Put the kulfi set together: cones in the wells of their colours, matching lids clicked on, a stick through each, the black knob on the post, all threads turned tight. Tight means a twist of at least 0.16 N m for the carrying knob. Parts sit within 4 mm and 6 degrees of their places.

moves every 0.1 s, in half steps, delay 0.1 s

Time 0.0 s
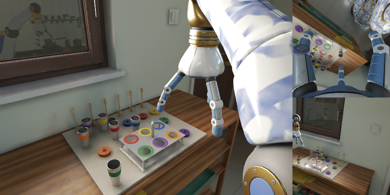C525 R532552342500600501431501428142t500418647i571541647m429541647e534531271

hold
R500498500t500506500i495497500m505497500
R500496500t500512500i490494500m510494500e482500501
R500494500t500511500i490494500m510494500e474500499
R498494498502500500500t500509499i491495499m509495499e482498499
Rt500506500i491495500m509495500e492500497
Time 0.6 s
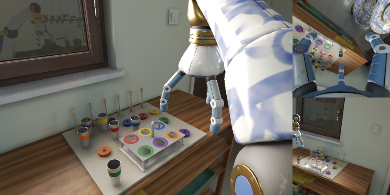C525 R532551341500600501431501428124t500430647i561535647m439535647e531531272

Rt500505500i490495500m510495500
Rt500506500i490494500m510494500
R500498500t500507500i490494500m510494500
Rt500508500i490494500m510494500
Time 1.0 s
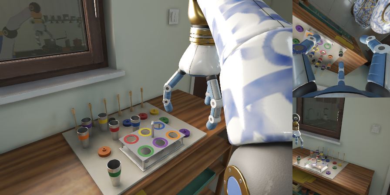C525 R532551341500600501431501428102t500437647i549529647m451529647e530531271

Rt500508500i490494500m510494500
Rt500508500i490494500m510494500
Rt500508500i490494500m510494500
Rt500509500i496497500m504497500
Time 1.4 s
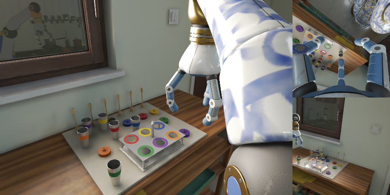C525 R532551341500600501431501428077t500447647i538522647m462522647e530531272

Rt500510500i495497500m505497500
R500496500t500512500e498494500
R500484500t500503500i494497499m506497499e498484500
R500470500t500513497i481490494m519490494e500468500
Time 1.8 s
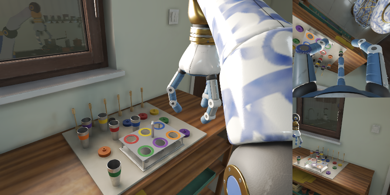C525 R532550341500600501431501428060t500459647i532518647m468518647e530530272

R500456500t500504500i499500500m501500500e501462504
R500446500t500511498i491495497m509495497e500458502
R500448500t500498501i509505502m491505502e500456500
R500452500e500454498
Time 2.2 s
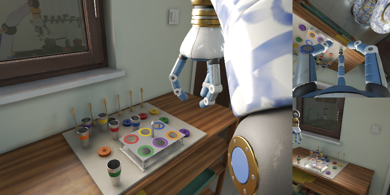C525 R532540341500600502431502428041t500468646i523514645m477514645e530521272

R500454500i508504502m492504502e500456498
R500452500e500456498
R500452500e500456500
R500454502e500456500
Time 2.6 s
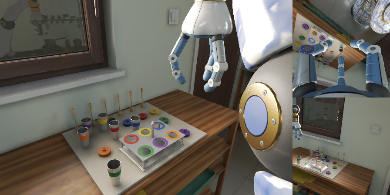C525 R532530341500600502431502428055t500464646i531518646m469518646e530511272

R500460502e500456500
R500470500e501456496
R500484500e499474496
hold
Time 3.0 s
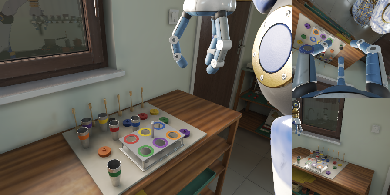C525 R532523341500600501431501428055t500464646i531518646m469518646e530502271

hold
hold
hold
B501499500
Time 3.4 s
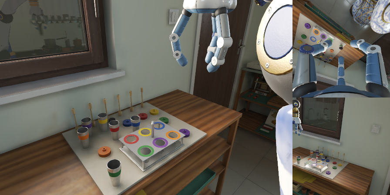C525 R532522341500600501431501428055t500464646i531518646m469518646e530503271

B503495499
B508488498
R502500502 B513479496
B518471495
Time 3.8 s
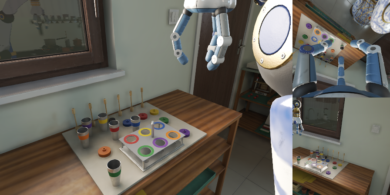C525 R534522347500600501430501428055t500464646i531518646m469518646e532503277

B521464494
B525458493
B529452492
B532448491
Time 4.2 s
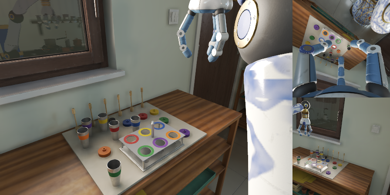C525 R541522367500600501429501430055t500464646i531518646m469518646e537503297

B534445490
B535442490
B536441490
B536440490
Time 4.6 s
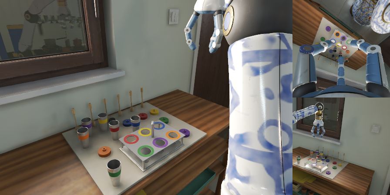C525 R551522396500600501427501432055t500464646i531518646m469518646e546503326

B535441490
B534444490
B532447491
B530451492
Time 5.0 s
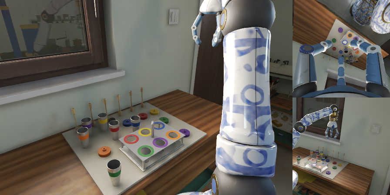C525 R563522423500600501425501434055t500464646i531518646m469518646e555503354

B527456493
B523463493
B519470494
B514477496
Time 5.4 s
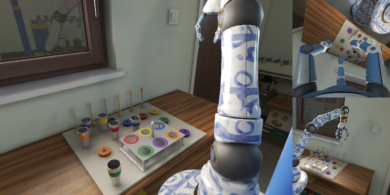C525 R571522442500600501423501436055t500464646i531518646m469518646e562503372

B510484498
B505492499
hold
hold
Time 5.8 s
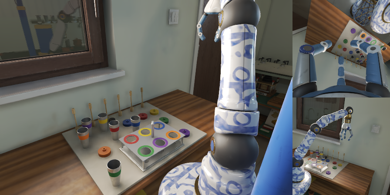C525 R573522447500600501423501436055t500464646i531518646m469518646e564503377

hold
hold
E504504
E524524
E554554
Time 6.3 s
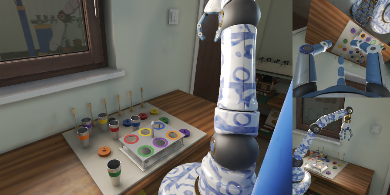C525 R573522446500600501423501436055t500464646i531518646m469518646e564503377

E581581
E590589
E575575
hold
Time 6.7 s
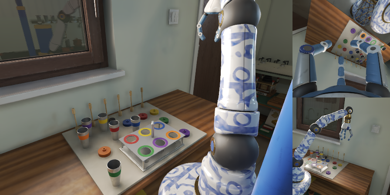C525 R573522446500600501423501436055t500464646i531518646m469518646e564503377

hold
hold
hold
hold
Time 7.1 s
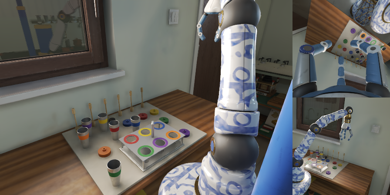C525 R573522446500600501423501436055t500464646i531518646m469518646e564503377

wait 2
R492498498
R481498494
R454508488
R428526481500502500500
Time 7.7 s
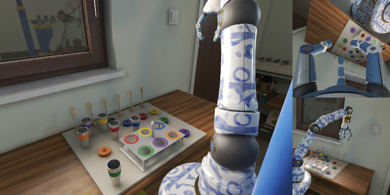C525 R570522446500600501423501436055t500464646i531518646m469518646e562501374

R411538476500512500500
R403542474500522500500
R402544475499524502500
R403544474499524502500
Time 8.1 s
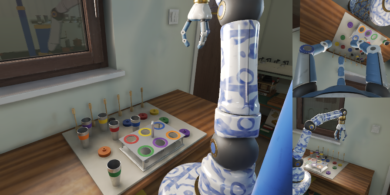C525 R550531441501600501417501445055t500464646i531518646m469518646e557498363

R403546474499522502500
R403546474500518500500
R402546475500518500500
R403548476499518502500
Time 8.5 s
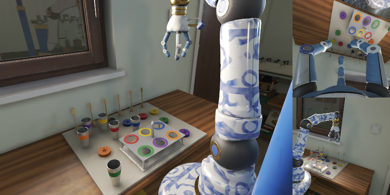C525 R529541435501600501409501458055t500464646i531518646m469518646e553497359

R406552475499520502500
R408554476499520502500
R411560476499522502500
R416568479499522502500
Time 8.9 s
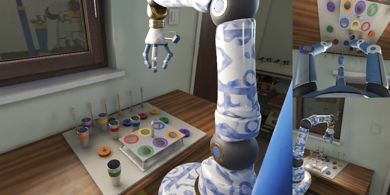C525 R508553430501600500404501472055t500464646i531518646m469518646e549497360

R424576481501514503500
R434586484
R454596488
R473602494
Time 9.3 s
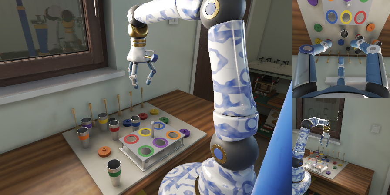C525 R493570426500600500402500480055t500464646i531518646m469518646e544499364

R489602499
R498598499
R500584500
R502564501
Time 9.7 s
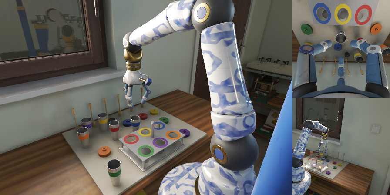C525 R490592425500600500402500480055t500464646i531518646m469518646e541501369

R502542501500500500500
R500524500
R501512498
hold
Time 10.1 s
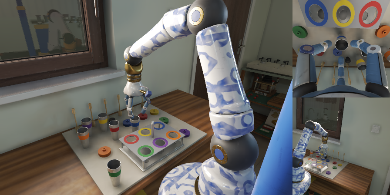C525 R490601425500600500402500480055t500464646i531518646m469518646e540502371

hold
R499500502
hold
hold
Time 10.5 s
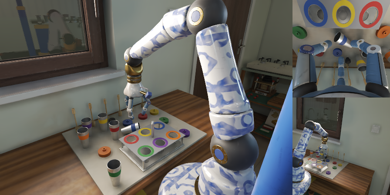C525 R490601425500600500402500480055t500464646i531518646m469518646e540502371

hold
R496494500t500502500i497499500m503499500
R489490499500498500500t500509498i488493497m512493497
R487494499499488497500t500502499i497498499m503498499
R487500499498478495500t500510497i488493496m512493496
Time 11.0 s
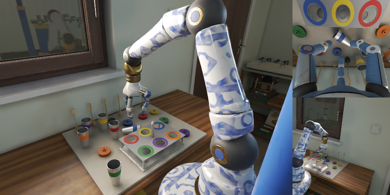C525 R489600425500600500402500478043t500469646i525514645m475515645e539503371

R488504500498470495500t500497502i505503502m495503502
R489504499497466494500t500497502
R488506500497464494500
R484506500497464494500
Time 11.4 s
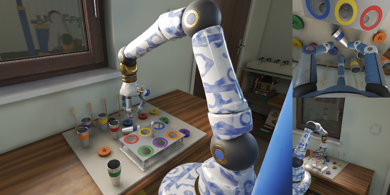C525 R486600425505600499410504457046t500468647i527515646m473515646e537505375

R484508500497464494500t500499500
R482508499497464494500
R482510499498466495500
R482510499498466495500
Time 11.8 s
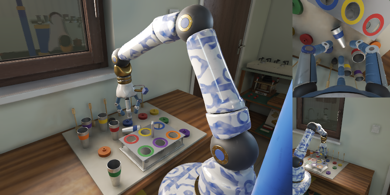C525 R483602425510599498425507434050t500467647i529516647m471516647e533508378

R484510500497464494500
R487510499498464492500
R485512498498468495500
R485518498498474495500
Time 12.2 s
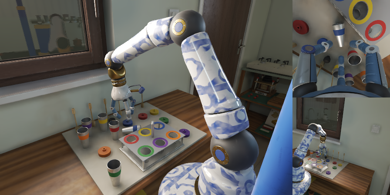C525 R480605425516599500445509417050t500466647i529516647m471516647e530511381

R488534500499486497500
R493546501
R498538499
R500522500
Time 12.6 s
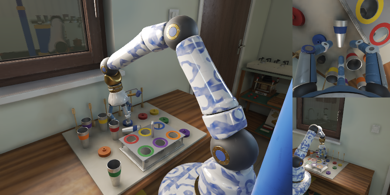C525 R478612425518598500453509412050t500466647i529516647m471516647e527514384

R500510500
hold
hold
hold
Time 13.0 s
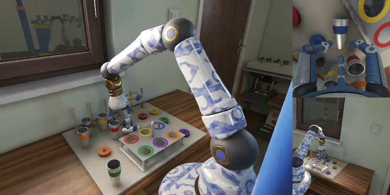C525 R477614425517598501453509412050t500466647i529516647m471516647e526514384

hold
R499510502
R499524502
R499536502
R499542502
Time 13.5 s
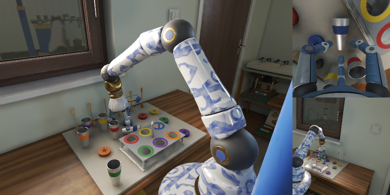C525 R477619425517598501453509412050t500466647i529516647m471516647e525516386

R499534502
R499522502
R500510500
hold
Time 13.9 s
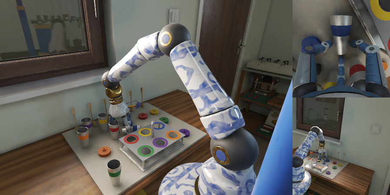C525 R477624425517598501453509412050t500466647i529516647m471516647e523518387

hold
Rt500503500i497498500m503499500
Rt500509500i492496500m508496500
Rt500512500i489494500m511494500
Rt500503499i496498499m503498499
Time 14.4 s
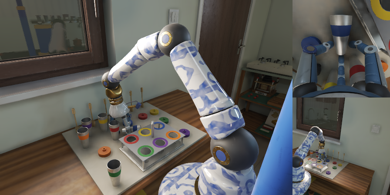C525 R477624425517598501453509412036t500474647i523513647m477513647e523518387

Rt500507497i490494496m509494496
Rt500512495i485490492m514492493
Rt500516494i482489491m518490491
Ri485488492m512493494
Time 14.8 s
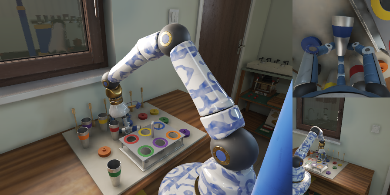C525 R477624425517598501453509412024t500477646i517513645m486508643e523518387

Rt500512495i489488494m507496497
Rt500509496i493489495m502498499
hold
R500498500i493488495
R500486500t500510496i494488495
R500470500
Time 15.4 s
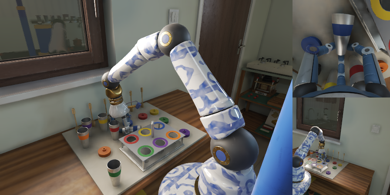C525 R477624425517598501453509412023t500477646i517513645m487508643e524518387

R500444500
R500420500i493487495m503497498
R501400498
R501394498t500513495i491485494m504496498
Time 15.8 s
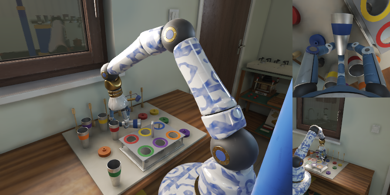C525 R477610425517599501453509412023t500476646i518512645m488507643e528512382

R503398499498496499500t500514494i489484492m506495497
R504410500498490499500t500515493i487484491
R509440500499478497500i487484491
R513470498501468498500
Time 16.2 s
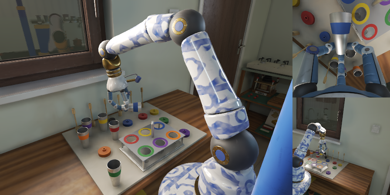C525 R478590425517599502458509410023t500476646i519511646m489506642e532508378

R513490498501464498500t500516493
R514498499500462496500
R514506499500462496500
R513516498501464498500
